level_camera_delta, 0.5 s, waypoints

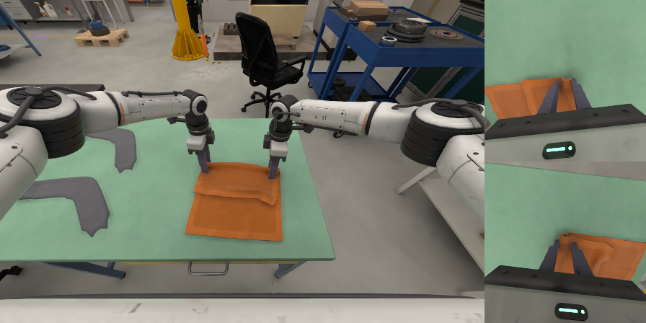R 111 543 384, -2 99 -10, -9 -10 -99, 31. L -139 543 410, -1 99 -10, 9 10 99, 32. Base. Head 0 52. Camera 705, 0 78 62, 100 0 0

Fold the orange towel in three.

R499502493500500499492 L499501495500500501492 B500500500 E499500
